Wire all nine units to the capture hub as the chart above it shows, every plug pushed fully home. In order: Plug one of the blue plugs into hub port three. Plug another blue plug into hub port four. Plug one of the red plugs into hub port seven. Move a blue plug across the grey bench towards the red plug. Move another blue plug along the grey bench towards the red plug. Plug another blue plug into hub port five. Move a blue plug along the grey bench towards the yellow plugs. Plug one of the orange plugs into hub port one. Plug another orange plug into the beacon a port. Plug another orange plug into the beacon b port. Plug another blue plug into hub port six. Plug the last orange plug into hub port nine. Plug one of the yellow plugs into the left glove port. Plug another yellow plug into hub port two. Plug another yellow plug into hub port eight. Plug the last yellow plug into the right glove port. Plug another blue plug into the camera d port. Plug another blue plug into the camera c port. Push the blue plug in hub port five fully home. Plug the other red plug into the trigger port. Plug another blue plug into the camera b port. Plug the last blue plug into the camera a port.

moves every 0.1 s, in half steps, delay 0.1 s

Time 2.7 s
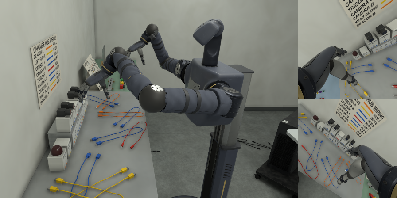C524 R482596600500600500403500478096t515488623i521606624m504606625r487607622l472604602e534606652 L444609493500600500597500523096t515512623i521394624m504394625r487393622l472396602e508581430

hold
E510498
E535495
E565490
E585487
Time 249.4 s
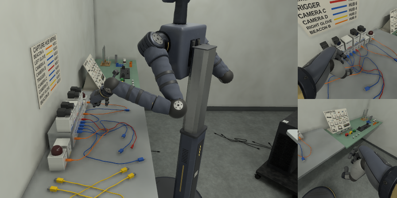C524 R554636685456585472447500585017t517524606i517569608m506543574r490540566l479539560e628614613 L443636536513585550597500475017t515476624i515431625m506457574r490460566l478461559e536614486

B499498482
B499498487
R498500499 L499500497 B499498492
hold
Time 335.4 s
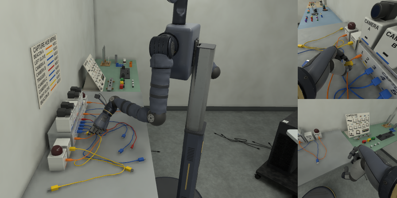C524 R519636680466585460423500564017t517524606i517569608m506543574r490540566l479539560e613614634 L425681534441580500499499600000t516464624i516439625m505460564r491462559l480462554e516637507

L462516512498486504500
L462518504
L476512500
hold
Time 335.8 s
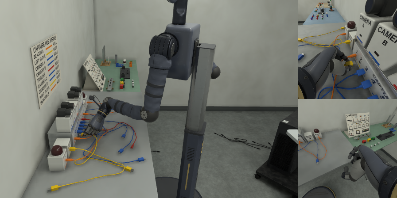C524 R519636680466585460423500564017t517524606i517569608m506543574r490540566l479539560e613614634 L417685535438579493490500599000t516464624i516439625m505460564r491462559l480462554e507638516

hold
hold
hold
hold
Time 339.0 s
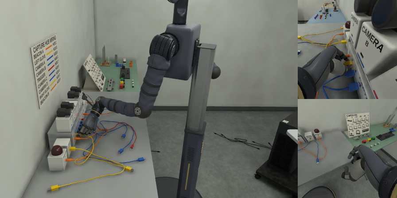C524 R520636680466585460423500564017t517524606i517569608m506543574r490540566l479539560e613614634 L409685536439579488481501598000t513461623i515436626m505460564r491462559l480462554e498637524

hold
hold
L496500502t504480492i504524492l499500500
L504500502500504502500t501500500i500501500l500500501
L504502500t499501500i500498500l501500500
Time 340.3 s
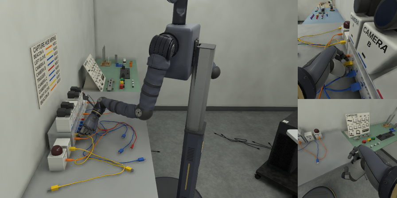C524 R519636680466585460423500564017t517524606i517569608m506543574r490540566l479539560e613614634 L409685536438578492487500599006t513467622i515432626m505460564r491462559l480462554e500637520

L526458502t501504501i500501500m501499505r500499503l500499503
L538454502m501497506l500500503
L544456502t502503501m501498505r500500502
L530472502m500499503r500499504l500500502
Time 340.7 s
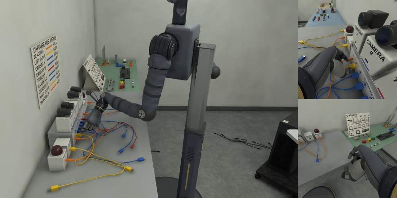C524 R519636680466585460423500564017t517524606i517569608m506543574r490540566l479539560e613614634 L415676536438578492487500599009t514470623i515433626m506459568r491461562l479462556e505638518

Lm500500502
Lm500500502
Lm500500502l500499501
hold
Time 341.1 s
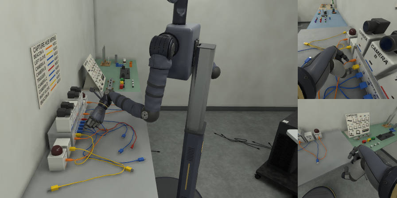C524 R519636680466585460423500564017t517524606i517569608m506543574r490540566l479539560e613614634 L419673536438578492487500599012t515472624i515433626m506458571r491461565l479462558e508638517

Lm500499502l500499501
L504498484t500502500i500499499
L512494456502500500500e514498460
L512494426504498498500t500502500i500499500m500499501e520494440
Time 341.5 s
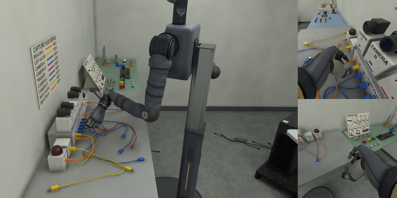C524 R519636680466585460423500564017t517524606i517569608m506543574r490540566l479539560e613614634 L419673535438578491487500599012t515472624i515433626m507458573r491460566l479461559e509638516

L506500402506496496500e522490434
L500506390506494496500e520486434
L498510384506494496500e518482434
L498510382504492494500e514480440
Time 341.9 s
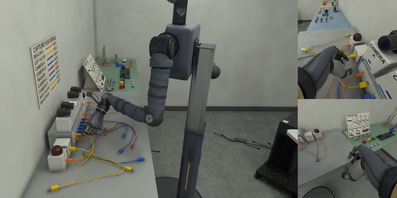C524 R519636680466585460423500564017t517524606i517569608m506543574r490540566l479539560e613614634 L421673515440580493484497599015t515474624i515432626m507457574r491460566l479461559e513636502

L500510382504488492500e508480446
L504512384502484490500e504482456
L508512384500480488500e498486466
L510512386496472492500e492490478
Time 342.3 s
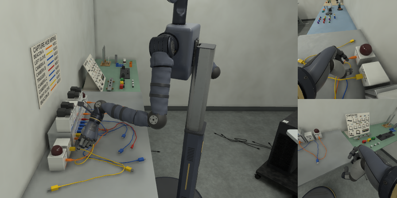C524 R519636680466585460423500564017t517524606i517569608m506543574r490540566l479539560e613614634 L421675489446583491475495597015t515474624i515432626m507457574r491460566l479461559e516632490

L508512388492462500500e486494490
L502514392488462508500e480496494
L490516398488472512500e478496492
L480518410492482512500e474494492
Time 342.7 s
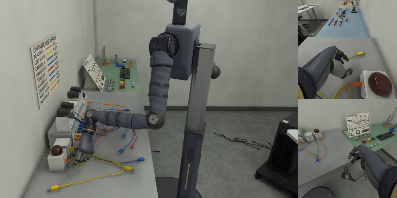C524 R519636680466585460423500564017t517524606i517569608m506543574r490540566l479539560e613614634 L423678463451583474452499588015t515474624i515432626m507457574r491460566l479461559e513630486

L478522428e472490490
L482520454
L492508482
hold
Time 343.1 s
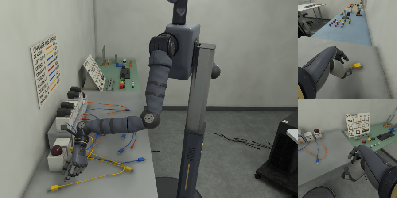C524 R519636680466585460423500564017t517524606i517569608m506543574r490540566l479539560e613614634 L419683446449579467445499584015t515474624i515432626m507457574r491460566l479461559e507628484

hold
hold
L484506490500504500500
L470514480498508500500
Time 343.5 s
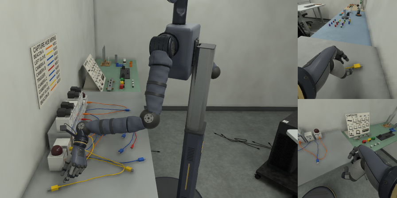C524 R519636680466585460423500564017t517524606i517569608m506543574r490540566l479539560e613614634 L419683446449579467445499584015t515474624i515432626m507457574r491460566l479461559e507628484

L466520476498514500500
L472526480500516500500
L482526486500510502500
L492526494
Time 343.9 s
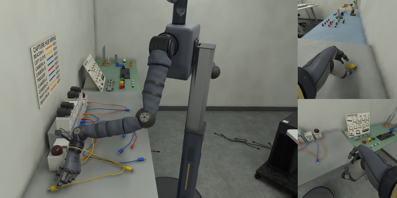C524 R519636680466585460423500564017t517524606i517569608m506543574r490540566l479539560e613614634 L412687442446579471453500588015t515474624i515432626m507457574r491460566l479461559e502627483

L498520500500502500500
L500514502
L500510500
L500508500
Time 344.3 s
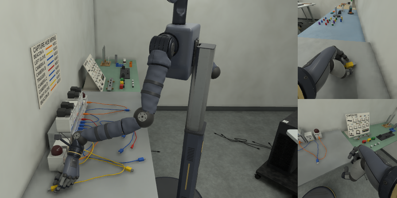C524 R519636680466585460423500564017t517524606i517569608m506543574r490540566l479539560e613614634 L411692441445579472455500589015t515474624i515432626m507457574r491460566l479461559e500627485

hold
hold
hold
Lt500496500i500506500
hold
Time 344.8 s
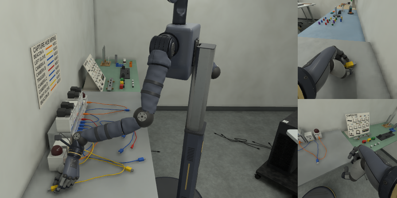C524 R519636680466585460423500564017t517524606i517569608m506543574r490540566l479539560e613614634 L411692441445578472455500589015t516474624i515432626m507457574r491460566l479461559e500627485

Lt499496500
Lt499496500i500508499
Li500508499
Lt499496500
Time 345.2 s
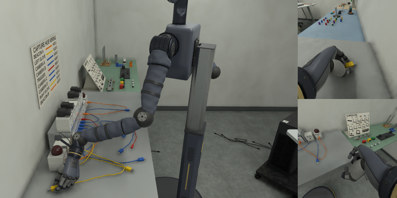C524 R519636680466585460423500564017t517524606i517569608m506543574r490540566l479539560e613614634 L411692441445578472455500589007t516470624i515439626m507457574r491460566l479461559e500627485

Lt500495499i501507498
Lt501479492i504522490m500500498r499499498l500500498
Lt504465483i508535481m500500497r500500497
L500504498t504460479i508537477m500500497l501500497
Li508537477m500500497r500500497
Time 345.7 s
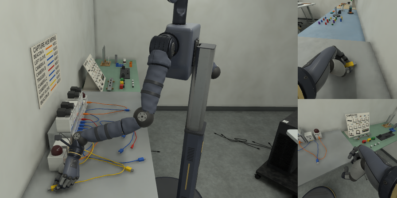C524 R519636680466585460423500564017t517524606i517569608m506543574r490540566l479539560e613614634 L410692441445579472455500589003t516468624i516442625m507457572r490460564l479461558e500627485

Lm500500497r500500497l501499497
Lm500500497
Lm500500497r500500497l500500498
Lm500500497l500500498
hold
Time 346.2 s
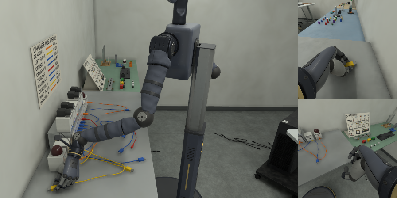C524 R519636680466585460423500564017t517524606i517569608m506543574r490540566l479539560e613614634 L410692441445579472455500589003t516467624i516442625m507456567r491460560l479460554e500627485

Lm500500497r500499498l500499498
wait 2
Lm499503499r499503501l502502502
hold
Lm499503500
hold
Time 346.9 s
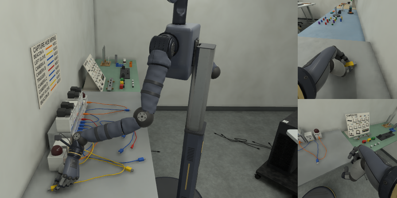C524 R519636680466585460423500564017t517524606i517569608m506543574r490540566l479539560e613614634 L410692441445579472455500589002t516467624i516442625m506459564r490462559l480461553e500627485

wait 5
L500500498
L500494498
L500486498
L502480502
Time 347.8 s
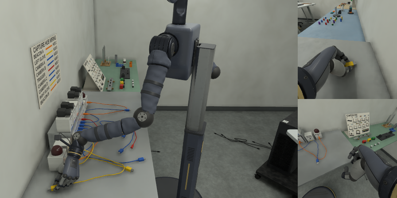C524 R519636680466585460423500564017t517524606i517569608m506543574r490540566l479539560e613614634 L410692441445579472455500589001t516467624i516442625m506460564r490462559l480462554e500627485

L512470514
L520460528502500502500e534500486
L530458546518500506500e552500484
L540460560534500508500e566502488
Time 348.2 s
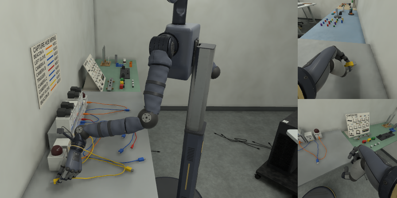C524 R519636680466585460423500564017t517524606i517569608m506543574r490540566l479539560e613614634 L413684446444579474455497589001t516467624i516442625m506460564r490462559l480462554e505627483

L546464572538502508500e568502496
L546466580538502508500e564504504
L542472586536504504500e556506512
L540476590530506502500e544506518
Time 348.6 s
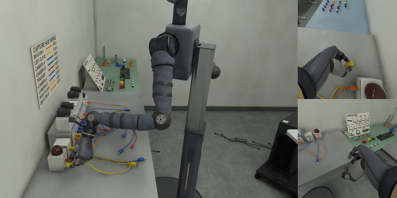C524 R519636680466585460423500564017t517524606i517569608m506543574r490540566l479539560e613614634 L423676463439579497457470585001t515467624i516442625m506460564r490462559l480462554e520628482

L536478592524504498500e534508522
L532482596518504496500e520512526
L526488598510506492500e508514530
L522490600504506490500e494516536
